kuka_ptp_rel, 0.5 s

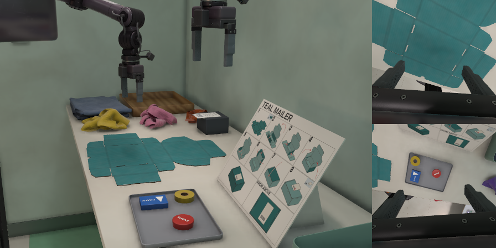R joints 4 121 -16 106 -71 26 106, 367 -505 422, 0 0 -100, 0 -100 0, 110. L joints 82 22 -102 94 -74 -8 162, 439 48 221, -1 -2 -100, 0 -100 2, 105. Torso joints 925. Base. Camera -248 -1268 535, 56 78 -27, 82 -58 1

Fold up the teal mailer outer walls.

R: PTP_REL {A1 -0.29, A2 0.10, A3 0.20, A4 -0.46, A5 -0.08, A6 0.31, A7 -0.33}
L: PTP_REL {A1 -7.97, A2 11.33, A3 -7.30, A4 -3.52, A5 14.99, A6 -4.14, A7 -16.12}
SET_torso({t1 -2.0})
SET_base({forward 0.0, left -0.4, turn_left -0.01})
